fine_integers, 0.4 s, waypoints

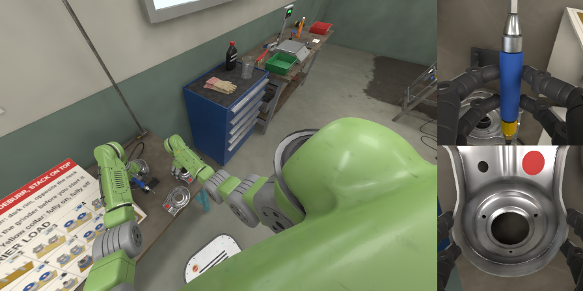R 569 -122 35, 0 0 -100, -30 95 0, 110, tips 19 -63 147, 18 63 147, -18 63 148, -18 -62 147. L 581 108 136, 0 0 -100, -42 91 0, 16, tips 19 16 146, 18 -16 146, -18 -16 146, -18 16 146. Base. Camera 97 -43 850, 49 -35 -80, -57 -82 0
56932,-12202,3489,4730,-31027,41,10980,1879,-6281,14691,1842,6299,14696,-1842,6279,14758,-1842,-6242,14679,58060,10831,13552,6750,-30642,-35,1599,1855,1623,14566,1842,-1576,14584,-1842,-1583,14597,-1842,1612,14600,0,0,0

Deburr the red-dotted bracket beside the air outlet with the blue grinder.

57325,-11989,1889,4750,-31133,90,9485,1789,-4592,14835,1942,3221,14888,-1742,3061,14954,-1742,-2703,14775,57934,10764,13640,6741,-30635,-11,124,1853,-1306,12932,1942,2461,12122,-1742,2806,11558,-1742,-2603,11902,-5,-35,-5
